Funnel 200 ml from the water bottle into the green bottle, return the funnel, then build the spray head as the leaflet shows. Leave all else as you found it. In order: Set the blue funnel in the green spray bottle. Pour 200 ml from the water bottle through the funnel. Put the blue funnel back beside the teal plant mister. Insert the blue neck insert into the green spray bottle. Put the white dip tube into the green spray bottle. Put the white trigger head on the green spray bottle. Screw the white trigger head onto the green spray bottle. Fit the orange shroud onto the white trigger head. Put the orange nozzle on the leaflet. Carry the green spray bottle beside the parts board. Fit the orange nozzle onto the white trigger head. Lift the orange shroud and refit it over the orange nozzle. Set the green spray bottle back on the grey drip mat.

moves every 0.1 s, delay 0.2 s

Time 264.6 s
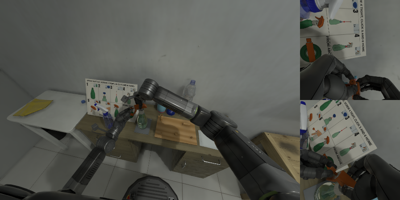C545 R484613352500600500455500589016t517531624i521564625m504561625r488560621l472559610e566585301 L472615348577460550534460415003t516466625i516441626m506455563r490457556l478458551e415628231 E507544

hold
hold
hold
hold
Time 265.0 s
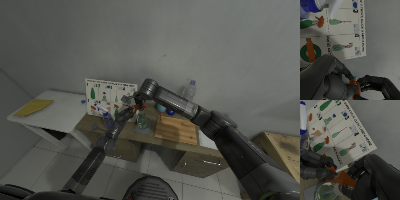C545 R485613352500600500455500589016t517531624i521564625m504562625r488560621l472559610e566585301 L471615348577460550534460415003t516466625i516441626m506455563r490457556l478458551e415628231 E507544

hold
Lt503480493i502519493m500500501r500501501l501500501
Lt505470487i505529486m500500502
Lt505465483i507533482m500500501r500500501
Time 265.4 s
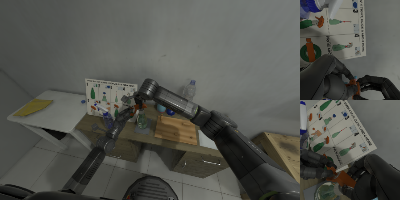C545 R485613352500600500455500589016t517531624i521564625m504562625r488560621l472559610e566585301 L471615348577460550534460415003t516466625i516441626m506455563r490457556l478458551e415628231 E507544

Lt505465483i507534482r500499500
Lm500500499r500499499l500500499
hold
hold
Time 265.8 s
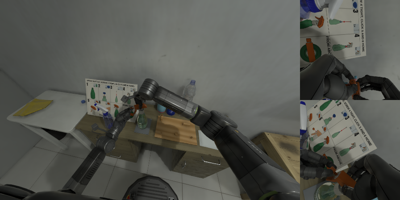C545 R484613352500600500455500589016t517531624i521564625m504562625r488560621l472559610e566585301 L471615348577460550534460415002t516465624i516442626m507455563r490457557l478458551e415628231 E507544

L501500500
L502500500
hold
hold
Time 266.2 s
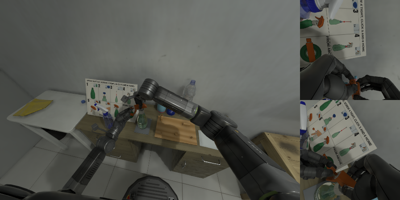C545 R484613352500600501455500589016t517531624i521564625m504562625r488560621l472559610e566585301 L471616348577460550534460415002t517465624i516442626m507455563r490457556l478458551e415628231 E507544

hold
R500500499
R499500499 L502499500
L503499500
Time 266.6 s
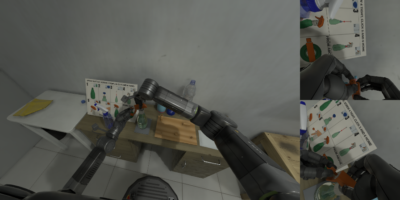C545 R484613352500600501455500589016t517531624i521564625m504562625r488560621l472559610e566585301 L471616348577460550534460415002t517465624i516442626m507455563r490457556l478458551e415628231 E507544

R498500499 L504499500
R498500498t501535484r500496499 L504499501
R497500498 L504499501
R497500497 L505499501
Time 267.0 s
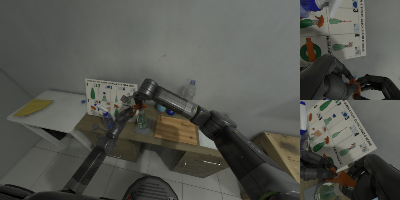C545 R484613352501600501455500589017t516531624i521563625m504562626r487560621l472559610e565585301 L472616348577460550534460415002t517465624i516442626m507455563r490457556l478458551e416628231 E507544

R496500497 Lt502466483i507534481
R495500497 L506499501
R495500496
R494500496 L507499501
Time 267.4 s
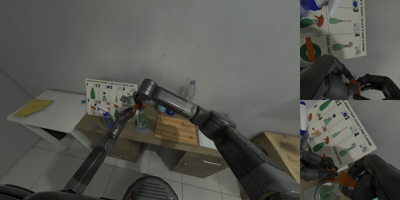C545 R484613352501600501456500590017t515531624i521563625m504562626r487560622l472559610e565585301 L472616348577460550534460415002t518465624i516442626m507455563r490457556l478458551e416629231 E507544

Rt504535484m501487494r501495498
R493500495 L508499501
R492500495 Lt500467484
R491500494 L509498502
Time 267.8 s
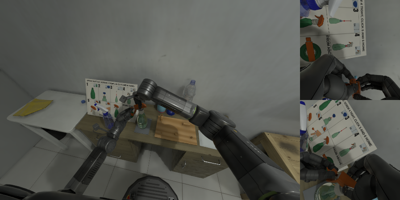C545 R484613353501600501456500590017t515531624i520563625m504562625r487561622l472559610e565585301 L472616348577460550534460415001t518465624i516442626m507455563r490457556l478458551e417629231 E507544

R490500494t505536483m501489495
R490500494 L510498502t501466483
R489500493
R489500493 L511499502
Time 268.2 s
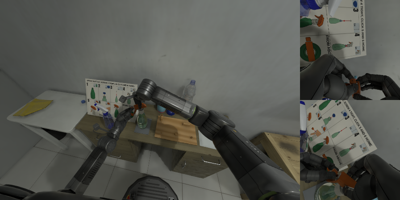C545 R483613353502600501456500590017t514531624i520563625m504562626r487561622l472559609e564585301 L472616348577460550534460415001t519465624i516442626m507455563r490457556l478458551e417629231 E507544

R502500499500499501500 L501499499500500500500
hold
hold
hold
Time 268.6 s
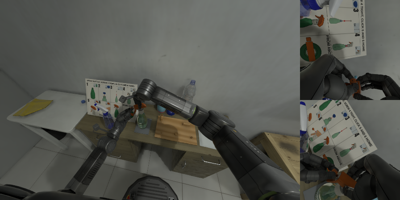C545 R483613352501600501456499590017t515531624i521563625m505562625r488561621l472559610e565585301 L472616348577460550534460415001t519464624i516442626m507455563r490457556l478458551e417629231 E507544

hold
hold
R501500498499499501500t503536483r500496499 L501498499
R502500499
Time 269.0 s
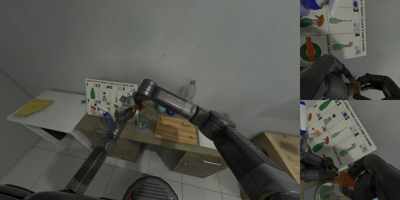C545 R484613352501600501456500590017t515531624i521563625m505562625r488561621l472559610e565585301 L472616348577460550534460415001t519465624i516442626m507455563r490457556l478458551e417629231 E507544

hold
L500499500
hold
hold
